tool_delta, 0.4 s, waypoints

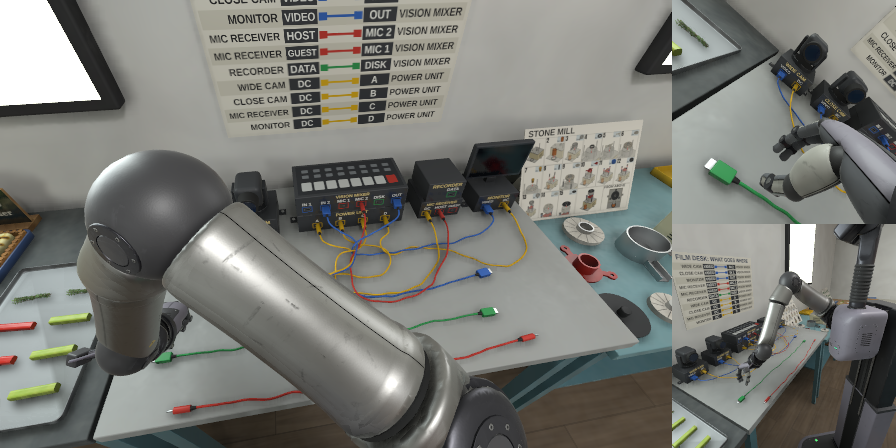R -317 569 265, -16 99 0, -2 0 100, 26, tips 13 20 105, 20 59 106, 6 58 105, -8 34 55. Base. Head -49 45. Camera 641, 0 71 71, 100 0 0

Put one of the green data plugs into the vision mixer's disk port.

R525482542503500485499t500500500i499500500m500500500r500500499 B500500500
